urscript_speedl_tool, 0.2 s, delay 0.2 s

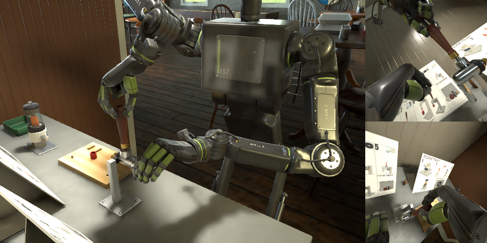R -152 270 648, 0 100 -1, -100 0 -2, 16, tips 19 36 124, 23 63 124, 6 71 125, -10 43 56, -22 42 51. L -102 394 559, -68 51 -53, 40 86 31, 0, tips 15 -41 124, 21 -51 125, 4 -50 125, -12 -51 122, -28 -53 109. Base. Camera 1393, -1 42 91, 100 2 0

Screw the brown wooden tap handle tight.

speedl(in_tool([0.000, 0.005, 0.000, -0.03, -0.01, 0.78]), a=5) # right
rq_move(253) # right
set_thumb([-0.002, 0.006, -0.003]) # right
set_index([0.000, 0.000, 0.000]) # right
set_middle([0.000, 0.000, 0.000]) # right
set_ring([0.000, 0.000, 0.000]) # right
set_little([0.000, 0.000, 0.000]) # right
speedl(in_tool([0.002, 0.000, 0.000, 0.00, 0.00, 0.00]), a=5) # left
rq_move(255) # left
set_thumb([0.000, 0.000, 0.000]) # left
set_index([0.000, 0.000, 0.000]) # left
set_middle([0.000, 0.000, 0.000]) # left
set_ring([0.000, 0.000, 0.000]) # left
set_little([0.000, 0.000, 0.000]) # left
set_base([0.000, 0.000, 0.00])
